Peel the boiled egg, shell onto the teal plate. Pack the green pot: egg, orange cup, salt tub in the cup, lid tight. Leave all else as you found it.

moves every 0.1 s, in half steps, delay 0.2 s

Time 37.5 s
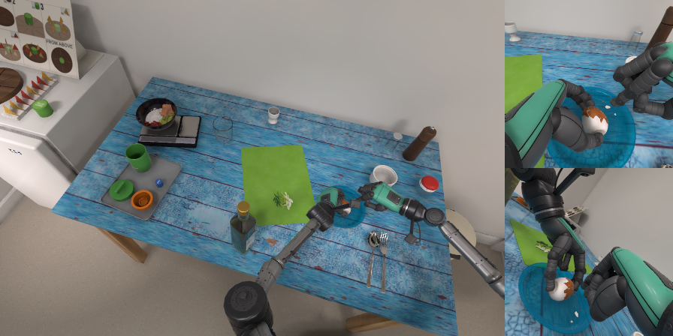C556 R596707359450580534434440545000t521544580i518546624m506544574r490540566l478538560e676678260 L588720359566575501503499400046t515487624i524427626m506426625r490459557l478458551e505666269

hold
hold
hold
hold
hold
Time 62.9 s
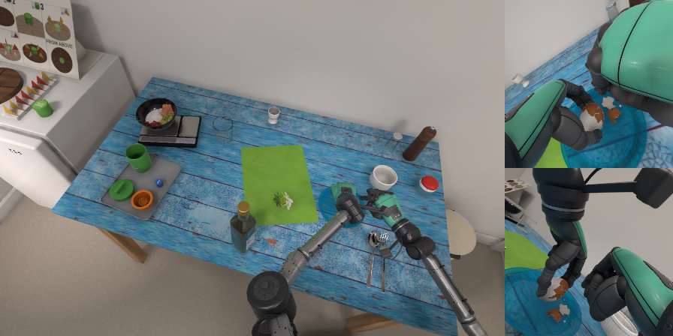C556 R598706360466567566470426560000t521544580i517548625m506544574r490540566l478538560e657698237 L589719360525597505487508401038t515482624i524429625m506429625r490459557l478459551e515668272

L490504494487484434500
L491508496489488449500
L494512497495494475500m500506499r500498499
L499510498
hold
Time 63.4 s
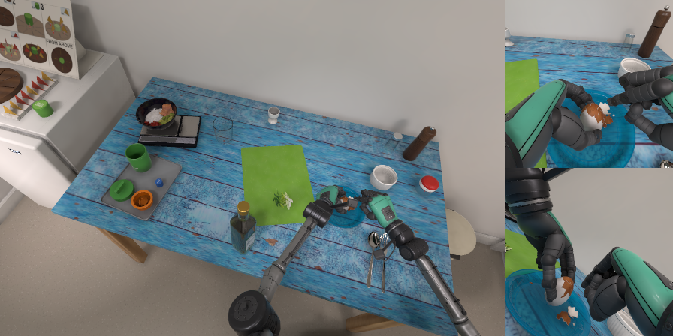C556 R597707360466567566470426560000t521544580i517548625m506544574r490540566l478538560e656698237 L588720359567574501502500400038t515482624i524429625m506429625r490458556l478459551e508674264

hold
hold
hold
R480504486 L500500500
R461508472
R452510465
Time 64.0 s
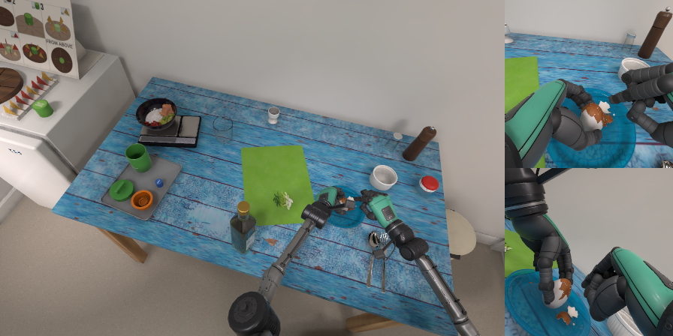C556 R597707360467567566470426560000t521544580i517548625m506544574r490540566l478538560e655698236 L588720359567574501502500400038t515482624i524429625m506429625r490457556l478459551e508674264

R455508470
R472514488
R492518507
R504516514
R506510510
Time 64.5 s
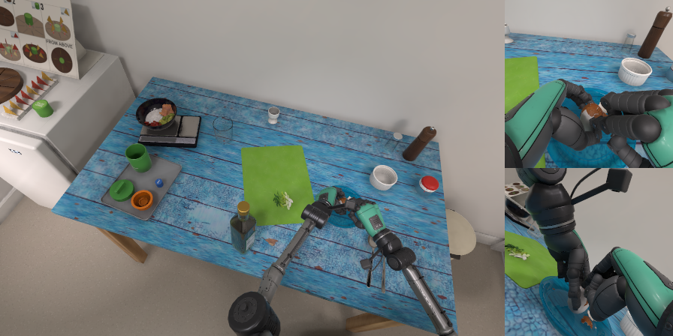C556 R587710354467567566470426560000t521544580i517548625m506544574r490540566l478538560e647700232 L588720359567574501502500400038t515482624i524429625m506429625r490457556l478459551e508674264

R502500508
R501496509
R499496510
R500496512
R503496512
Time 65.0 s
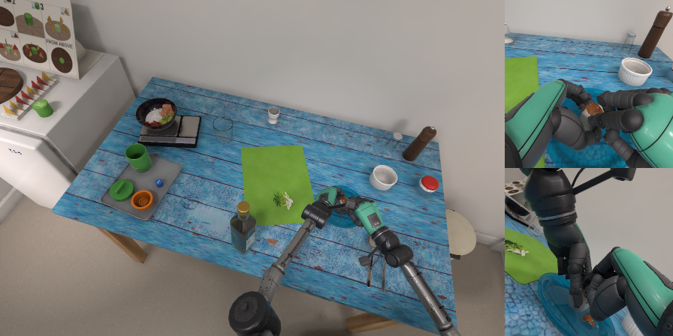C556 R587711356466567566470426560000t521544580i518545624m506544574r490540566l478538560e648700235 L588720359567574501502500400038t515481624i524427625m506428626r490457556l478459551e509674264

R502496511
R500498507i500501500
R498496501
R499486494i499500500
R500476488i499501500
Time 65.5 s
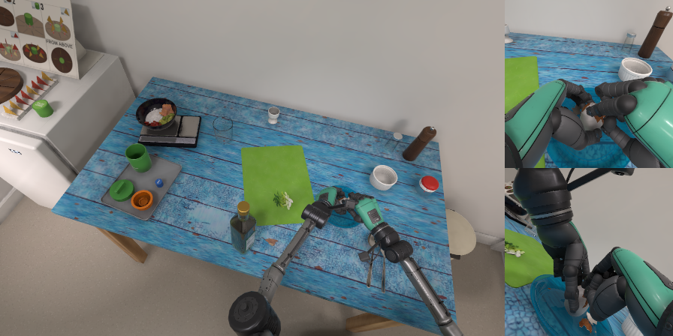C556 R587711359466567566470426560000t521544580i517548624m506544574r490540566l478538560e648699237 L588720359567574501502500400038t515481624i524427625m506428626r490457556l478459551e508674264

R518482494i500499500
R540494505
R551500512
R548502512
R531502505
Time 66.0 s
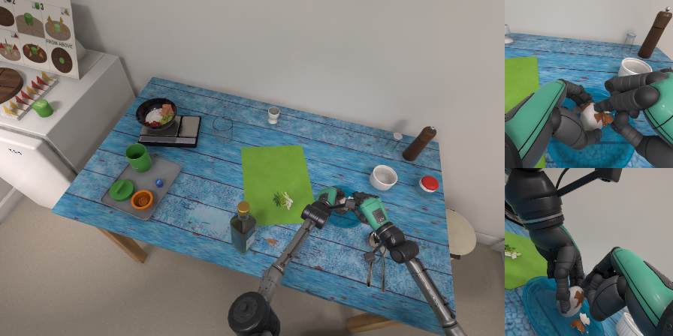C556 R593707358467567566470426560000t521544580i517548625m506544574r490540566l478538560e654699236 L588720359567574501502500400038t515481624i524428625m506428626r490457556l478459551e508674264

hold
hold
hold
R480496502
R463492503
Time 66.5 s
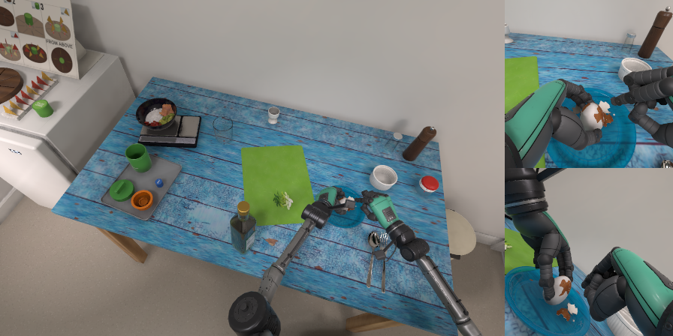C556 R598708359466567566470426560000t521544580i517548625m506544574r490540566l478538560e658698237 L588720359567574501502500400038t515481624i524428625m506428626r490457556l478459551e508674264

R454490501 L500500500
R459494501
R474508503
R491520505
R500520504
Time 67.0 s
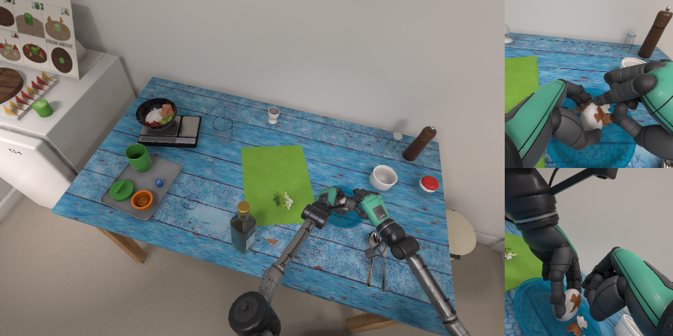C556 R589707360466567566470426560000t521544580i517548625m506544574r490540566l478538560e648698238 L588720359567574501502500400038t515481624i524428625m506428626r490457556l478459551e508674264

R503514501
R503506494
R504504486
R504506486
R504506486
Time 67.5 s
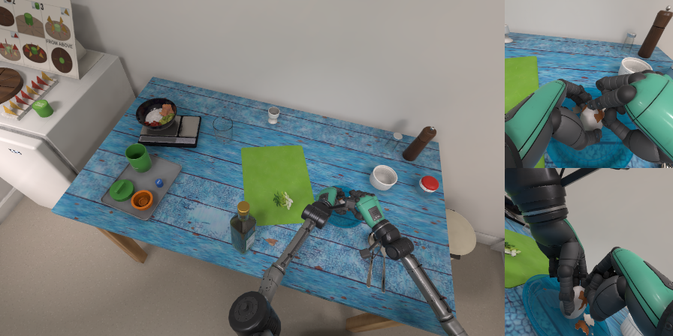C556 R589710360466567566470426560000t521544580i517550625m506544574r490540566l478538560e649699238 L588721359567574501502500400038t515481624i524428625m506429626r490457556l478459551e509674264

R504506486i500497499
R503506489
R502504492i501497499
Ri501497499
R504490491i501497499
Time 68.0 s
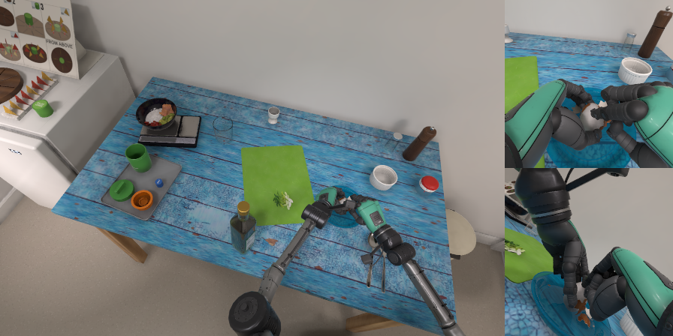C556 R589711357466567566470426560000t521544580i517549625m506544574r490540566l478538560e650700235 L588721359567574501502500400038t515481624i524428625m506429626r490457556l478459551e509674264

R508480486i500497499 Lt503486497i498509498m500507497
R519480496i499500500
R530488515i499502501
R536494526
R535496524 Lt500486498m500505499
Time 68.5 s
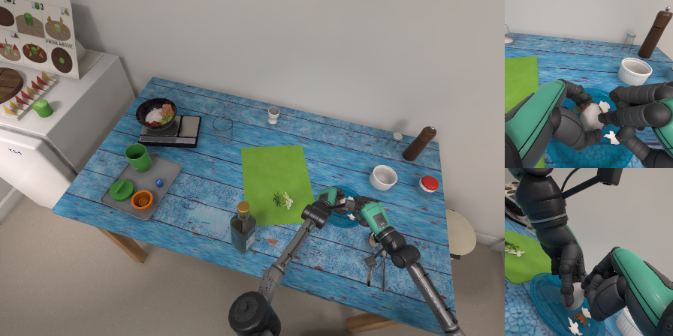C556 R592708355467567566470426560000t521544580i517547624m506544574r490540566l478538560e653699234 L588720359567574501502500400038t516482624i523428625m506429625r490457556l478459551e508674264

R521496513
hold
hold
hold
R478498499
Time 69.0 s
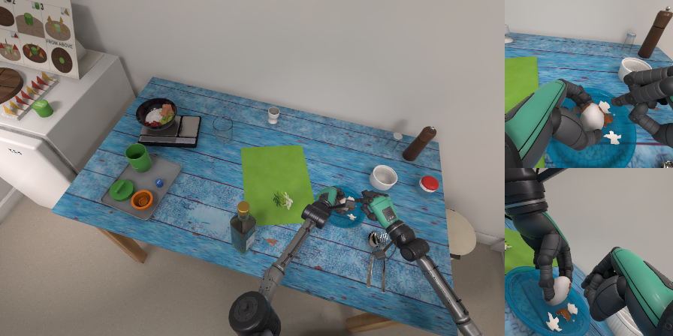C556 R598708359466567566470426560000t521544580i517547624m506544574r490540566l478538560e658698237 L588720359567574501502500400038t515482624i523428625m506429625r490457556l478459551e508674264

R457496497
R448494498
R452496497
R471508503
R494522506
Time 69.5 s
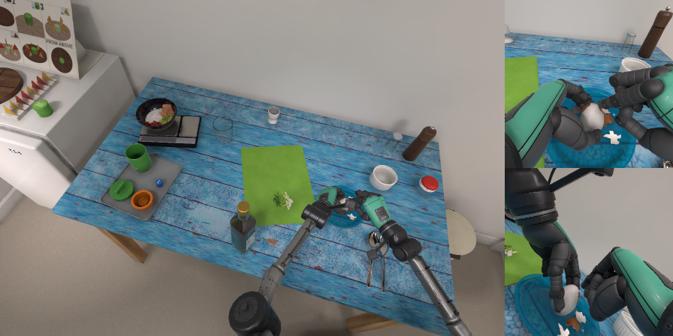C556 R589707359466567566470426560000t521544580i517547624m506544574r490540566l478538560e648699237 L588720359567574501502500400038t515482624i523428625m506429625r490457556l478459551e508674264

R503520505
R504512502
R501506506
R499504510
R498504513
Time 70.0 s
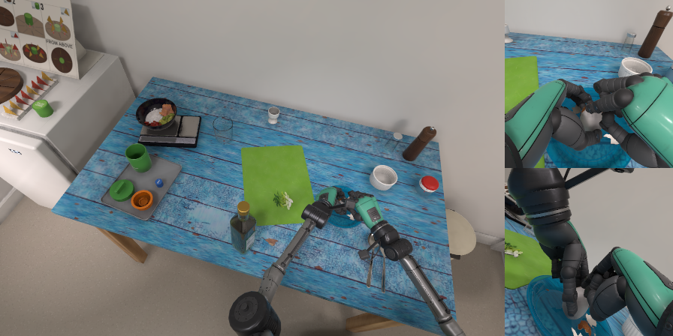C556 R588710360466567566470425560000t521544580i517548624m506544574r490540566l478538560e648698239 L588721359567574501502500400038t515482624i523428625m506429625r490457556l478459551e509674264

R499506514
R499510514
R500508512
hold
R501500502
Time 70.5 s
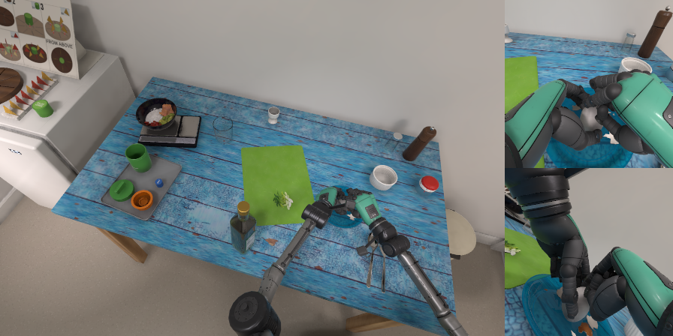C556 R587712364466567566470426560000t521544580i517548625m506544574r490540566l478538560e648697243 L588721359567574501502500400038t515482624i523428625m506429625r490457556l478459551e509674264

R498492504
R499482505
R518480494
R540484482
R553488472
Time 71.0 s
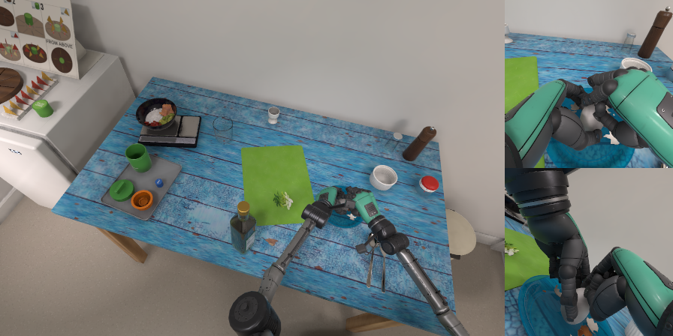C556 R587710365466567566470426560000t521544580i517546624m506544574r490540566l478538560e649697242 L588720359567574501502500400038t515482624i523428625m506429625r490457556l478459551e508674264

R551488473
R530494485
hold
R500498500
hold
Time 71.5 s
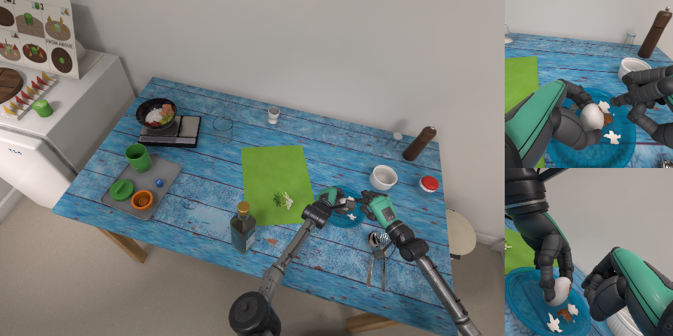C556 R598708359466567566470426560000t521544580i517547624m506544574r490540566l478538560e658698237 L588720359567574501502500400038t515482624i523428625m506429625r490457556l478459551e508674264

R498500497
R489508488
R479514480
R479516487
R485516502 Lt500486497i500508498
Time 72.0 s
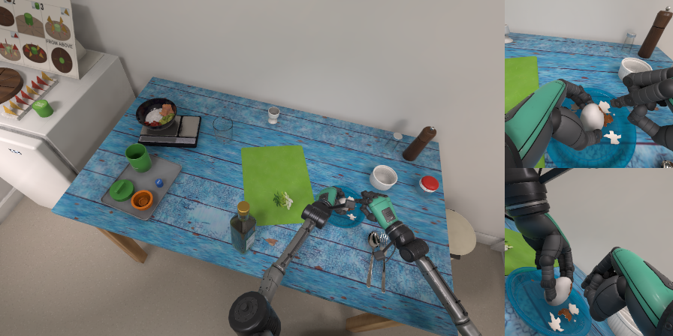C556 R596709358466567566470426560000t521544580i517547624m506544574r490540566l478538560e656699235 L588720359567574501502500400038t515482624i523428625m506429625r490457556l478459551e508674264

R488512507
R492508507
R498504508
R501502513 Lm499507498
R500502516
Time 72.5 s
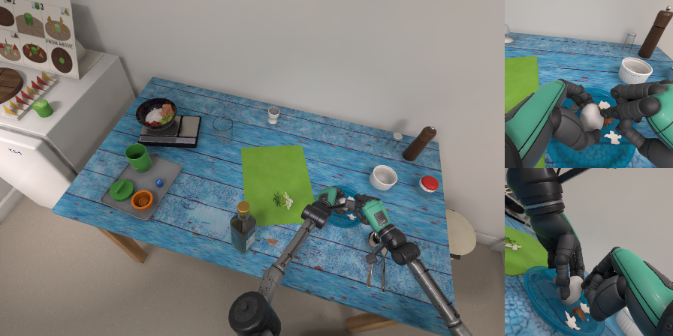C556 R593712358466567566470426560000t521544580i517546624m506544574r490540566l478538560e654699237 L588721359567574501502500400038t514481624i524428625m506428625r490457556l478459551e508674264

R498502517i500502501 Lt503487499
R497504515
R499504514
hold
R501498502
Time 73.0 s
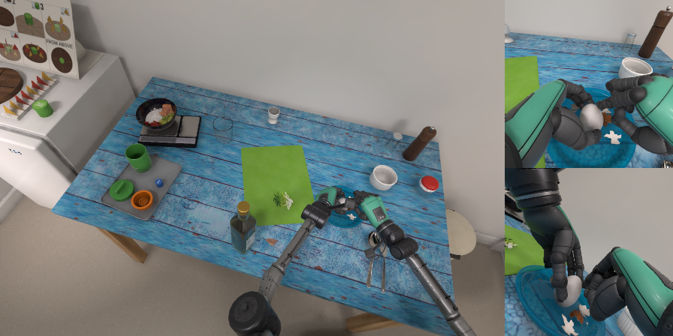C556 R593713363466567566470426560000t521544580i517549625m506544574r490540566l478538560e654697241 L588721359567574501502500400038t514482625i524429625m505429625r490457556l478459551e508674264

R507488500
R518480499
R524474486i500499500
R524476474
R516484479
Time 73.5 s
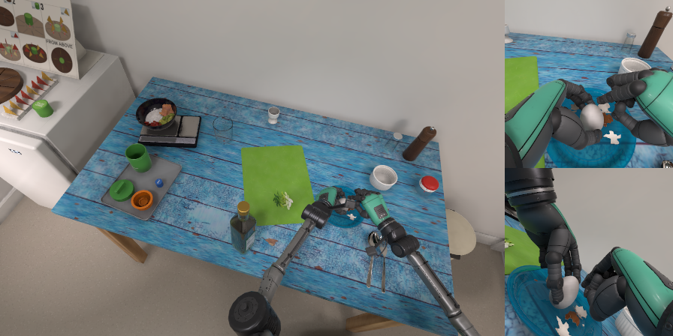C556 R595710363466567566470426560000t521544580i517549625m506544574r490540566l478538560e657697240 L588720359567574501502500400037t515482625i524429625m505429625r490457556l478459551e508674264

hold
hold
hold
R524480474e516506472 L501480497
R546460448498502501500e526512446 L499460494
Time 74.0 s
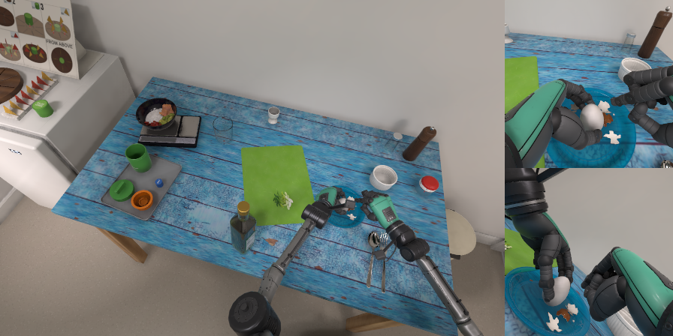C556 R598708360466567566470426560000t521544580i518547624m506544574r490540566l478538560e658698237 L588720359567574501502500400037t515482625i524429625m505429625r490457556l478459551e508674264

R547468438487510501500e495518431 L496436486
R541486442472520500500e464520433 L492424479t501485497m501506498
R545500437465526499500e469514437 L483414471
R554508430461530500500e495506443 L475412461
R558508425460532498500e514500453 L473408453
